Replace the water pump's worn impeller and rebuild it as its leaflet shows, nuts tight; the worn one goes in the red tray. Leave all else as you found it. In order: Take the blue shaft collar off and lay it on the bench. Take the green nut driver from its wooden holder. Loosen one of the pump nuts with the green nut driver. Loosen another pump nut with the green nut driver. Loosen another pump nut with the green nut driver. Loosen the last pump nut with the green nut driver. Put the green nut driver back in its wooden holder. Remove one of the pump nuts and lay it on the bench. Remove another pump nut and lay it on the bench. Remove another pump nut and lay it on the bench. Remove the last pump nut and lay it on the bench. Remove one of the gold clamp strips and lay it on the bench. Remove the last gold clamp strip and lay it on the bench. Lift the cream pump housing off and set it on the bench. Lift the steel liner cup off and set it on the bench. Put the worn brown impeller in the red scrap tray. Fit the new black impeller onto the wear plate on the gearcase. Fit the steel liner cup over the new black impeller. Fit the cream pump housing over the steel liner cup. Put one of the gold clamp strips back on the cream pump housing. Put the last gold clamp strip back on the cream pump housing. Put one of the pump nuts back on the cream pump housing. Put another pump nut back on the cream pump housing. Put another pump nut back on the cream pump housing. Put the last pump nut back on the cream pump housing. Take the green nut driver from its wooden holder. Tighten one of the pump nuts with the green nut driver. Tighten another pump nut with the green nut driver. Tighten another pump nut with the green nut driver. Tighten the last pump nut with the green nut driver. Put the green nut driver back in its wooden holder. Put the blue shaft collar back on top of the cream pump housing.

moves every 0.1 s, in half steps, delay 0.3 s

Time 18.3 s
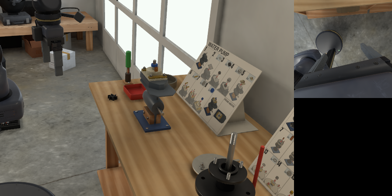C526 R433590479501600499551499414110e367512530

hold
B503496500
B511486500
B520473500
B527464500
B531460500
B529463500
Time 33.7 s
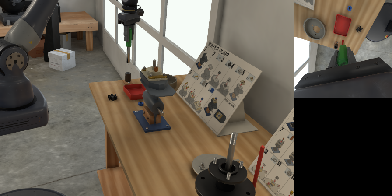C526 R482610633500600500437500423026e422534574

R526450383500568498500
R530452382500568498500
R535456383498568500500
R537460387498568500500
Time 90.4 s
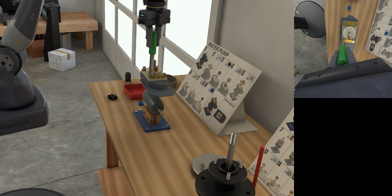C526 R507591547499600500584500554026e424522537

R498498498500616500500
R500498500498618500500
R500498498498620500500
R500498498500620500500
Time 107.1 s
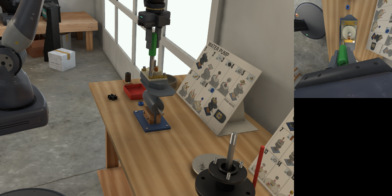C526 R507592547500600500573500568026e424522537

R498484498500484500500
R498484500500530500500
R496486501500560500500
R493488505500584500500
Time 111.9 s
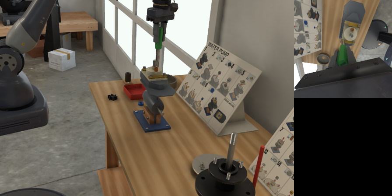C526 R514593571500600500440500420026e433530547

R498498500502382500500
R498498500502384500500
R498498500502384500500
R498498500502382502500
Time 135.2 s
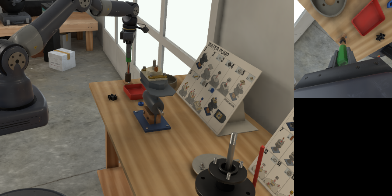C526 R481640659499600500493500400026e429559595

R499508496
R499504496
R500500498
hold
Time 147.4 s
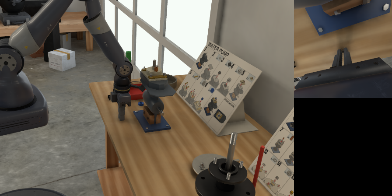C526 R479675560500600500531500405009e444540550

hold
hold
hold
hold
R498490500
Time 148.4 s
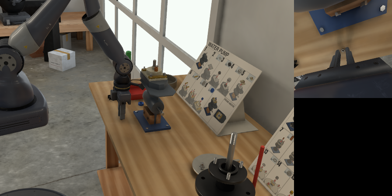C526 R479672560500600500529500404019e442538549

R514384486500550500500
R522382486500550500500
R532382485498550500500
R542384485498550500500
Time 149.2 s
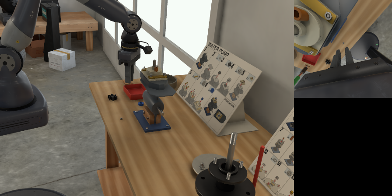C526 R488627555500600500463500407016e420521541

R592438490498550500500
R590468492500550500500
R580508494500552500500
R560542497500548500500
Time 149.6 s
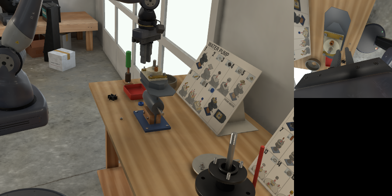C526 R504607552500600500431500427016e422522539

R536558498500540500500
R516556500500532498500
R504534499500518498500
R498510498500506498500
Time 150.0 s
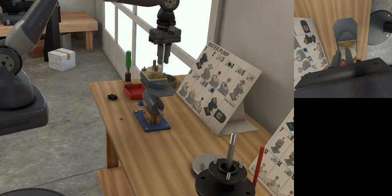C526 R519610552499600500410499457016e436531540

R498500498
hold
hold
R498504498
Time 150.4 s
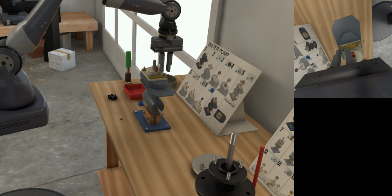C526 R520616551500600500405500468016e439534540

R498510498
R498512498
R498508500
R498506500
R498504500500500500484
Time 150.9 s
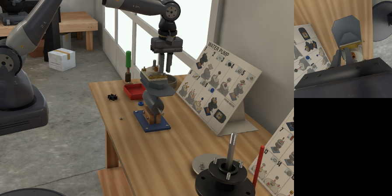C526 R520617551500600500405500468016e440534540

hold
hold
hold
hold
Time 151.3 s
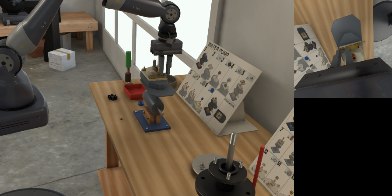C526 R520619551500600500405500468015e440534540

hold
R500498498502456500500
R498498500502414500500
R498498500500400500500
R498498500500398500500
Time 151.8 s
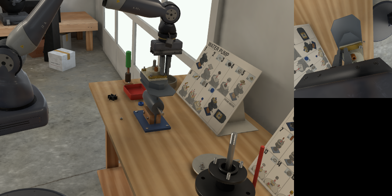C526 R520619551500600500405500468009e440534540

R500498500502398500500
R500498498502396502500
R500498498502394502500
R500498500502396500500
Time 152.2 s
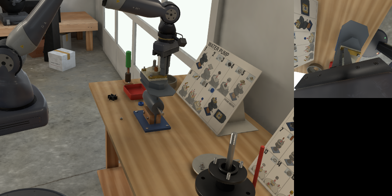C526 R520619551500600500448500415009e440534540

R500498500502396500500
R500498500502396500500
R500498500502396500500
R500498500502396500500
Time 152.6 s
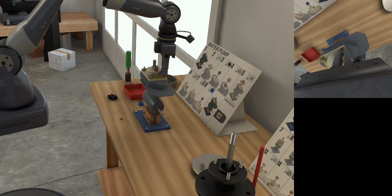C526 R520619551499600500522500403009e440535540

R500498500502396500500
R500498500502398500500
R500498500502412500500
R500496500502430500500
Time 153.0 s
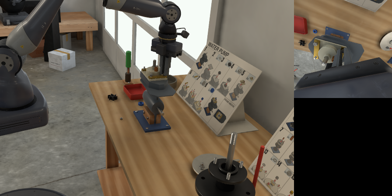C526 R520619551499600500584501446009e440535540

R500496500502448498500
R500496500502462498500
R498496500500470500500
R498496500500474500500
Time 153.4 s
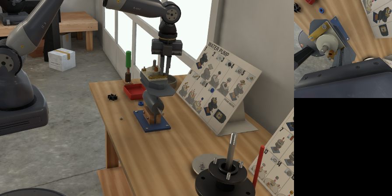C526 R520619551499600500600501508009e440535540

R498496500500476500500
R498496500502478500500
R498496500502480500500
R500496500500482500500
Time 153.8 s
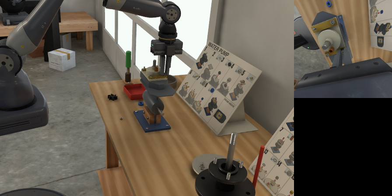C526 R520619551500600500594500533009e440534540

R500498498500490500500
R498498500
hold
hold
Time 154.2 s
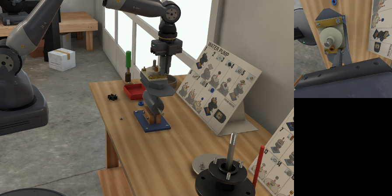C526 R520619551500600500588500547009e440534540

hold
R498488498
R498474498500502500500
R494454499500514500500
R484438498500528500500
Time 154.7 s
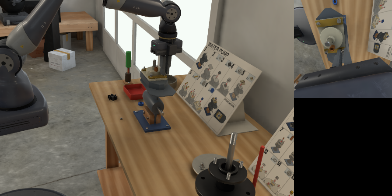C526 R520618551500600500588500548009e440534540

R459428494500542500500
R434432492500552500500
R411460489498556500500
R399496489498556500500
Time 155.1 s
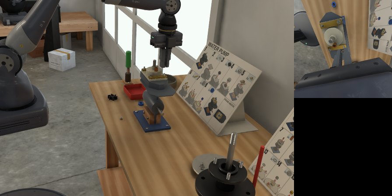C526 R519610551500600500592500538009e437532540

R397538490500558500500
R406570492500556502500
R422594496500556502500
R441606497500556500500
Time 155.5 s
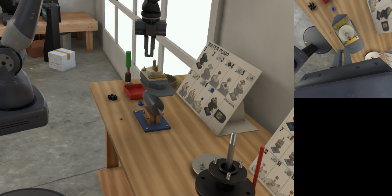C526 R502601549500600500600500498009e420520538

R455616499500558500500
R468620501500558500500
R480624501498558500500
R490624502498558500500
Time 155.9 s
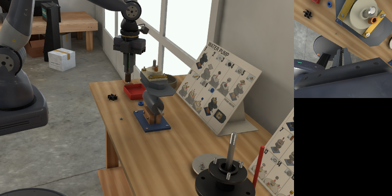C526 R485620548500600500590500457009e413517537

R501622504500556500500
R507618503500554498500
R509602503500548498500
R509580503500536498500
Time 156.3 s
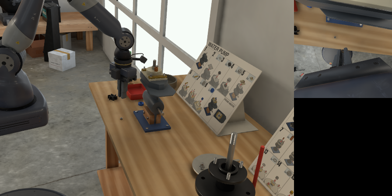C526 R480647549499600499564500423009e426524540

R504550501500520498500
R500532500
R500518500
R500512500
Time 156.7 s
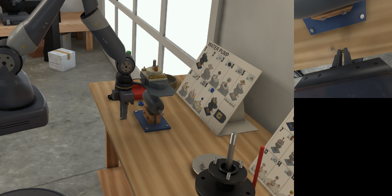C526 R482670549500600500534500406009e442537543

hold
hold
R500500498502500500510
R500498498
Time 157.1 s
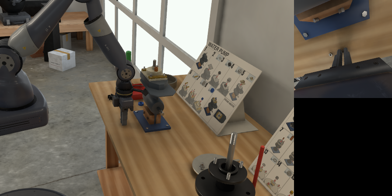C526 R482675550500600500530500405009e445540543

hold
R498498500
hold
hold
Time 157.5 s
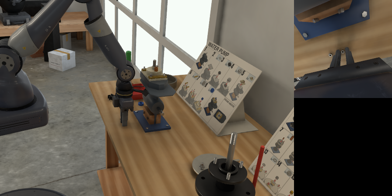C526 R482675549500600500531500405019e446540543

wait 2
R500490500
R498478498500504500500
R489458496500528500500
R481438493498558500500
R478410489498586500500
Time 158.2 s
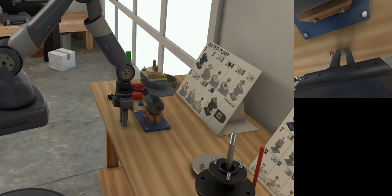C526 R482675550500600500531500405019e445540543

R480386489500606500497
R494372489500616500500
R513370490498616500500
R535374493498616500500
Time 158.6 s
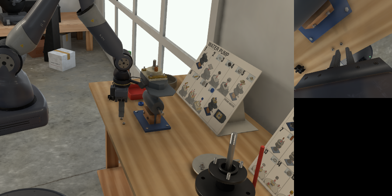C526 R479661548500600500492500400019e435530541

R552380496500616500500
R571390499500616502500
R585402501500616502500
R592432504498616500500
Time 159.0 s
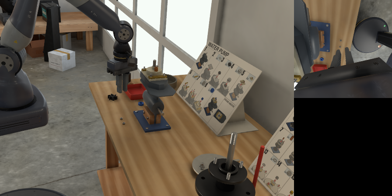C526 R482634546501600500419500441016e418519537

R586464505498614500500
R561504505498598500500
R535530501500574498500
R514524500500542498500
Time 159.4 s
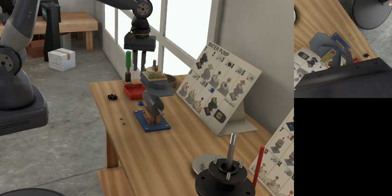C526 R498613547500600500403500524016e421521537

R504508499
hold
R498500500
R498500500500500500500
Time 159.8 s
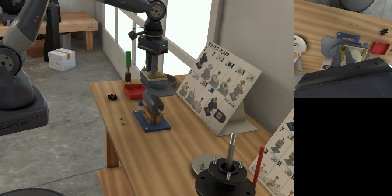C526 R507616547500600500430500572016e429526538

hold
R498502500
R498510498
R498512498
R500510498
R500506500
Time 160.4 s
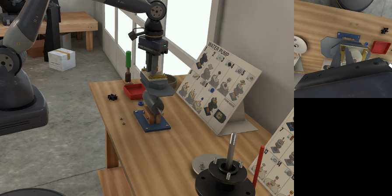C526 R507616547500600500431500572016e429526538

R498506500
R498502500500500500484
hold
hold
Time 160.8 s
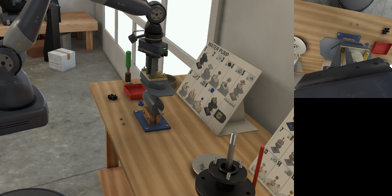C526 R507619547500600500431500572016e430526538

hold
hold
hold
R498498500502452500500
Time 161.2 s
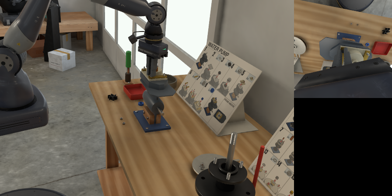C526 R507619547500600500431500572009e430526538

R498498500502406500500
R498498500502390500500
R498498500502384500500
R498498500502386500500
R498498500502384502500
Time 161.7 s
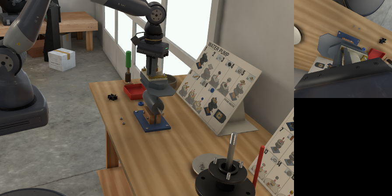C526 R507619547500600500411500545009e430526538

R498498500500386502500
R498498500500386500500
R498498500502386500500
R498498500502386502500
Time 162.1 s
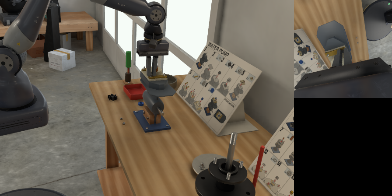C526 R507619547500600500407500462009e430526538

R498498500502386502500
R498498498502384500500
R498498500502386500500
R498498500500386500500
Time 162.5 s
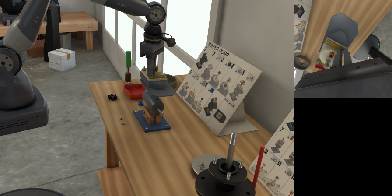C526 R507619547500600500467500406009e430526538

R498498500500386500500
R498498500502386502500
R498498500502386502500
R498498500502390500500
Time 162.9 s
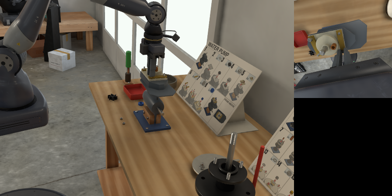C526 R507619547500600500550500414009e430526538

R498498500500404500500
R498496500500426500500
R498496500502446500500
R498496500502460500500
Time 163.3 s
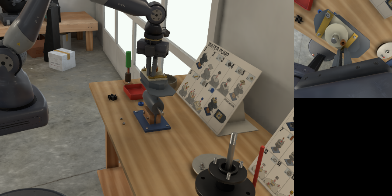C526 R507619547500600500598500479009e430526538

R498496500500470500500
R498496500500476500500
R498496500500478500500
R498496500500478500500
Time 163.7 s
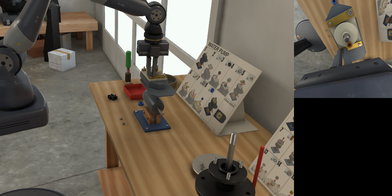C526 R507619547500600500597500524009e430526538

R498496500502478500500
R498496500502482500500
R498498498500490500500
R498498498
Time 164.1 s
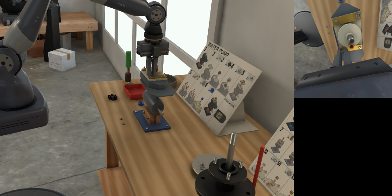C526 R507619547500600499591500540009e430526538

hold
hold
hold
R500488500
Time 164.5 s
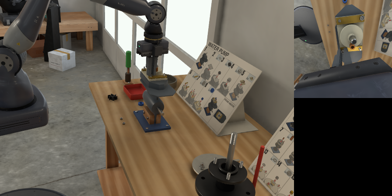C526 R507619547500600500588500548009e430526538

R496480499500504500500
R475484496500522500500
R450496491500544500500
R421520484500568500500
R398548479500584500500
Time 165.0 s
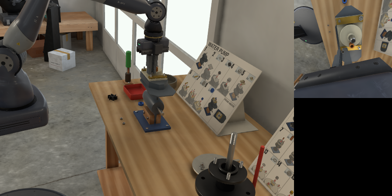C526 R507616547500600500588500547009e429526538

R401576477500588500500
R418598478498590500500
R455616481498590502500
R488626486500590500500
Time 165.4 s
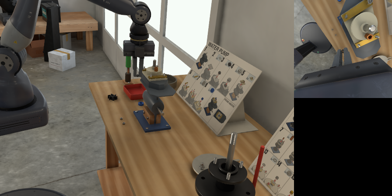C526 R495619545500600500599500511009e419520536

R513630490500590500500
R526626496500588500500
R522610499500576498500
R512588498498558498500
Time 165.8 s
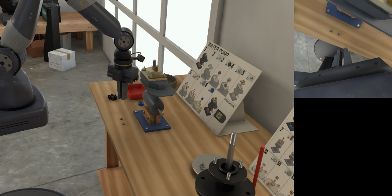C526 R481645540500600500580500440009e425523535

R504556499500532498500
R500532500
R498518500
R500512500500500500500
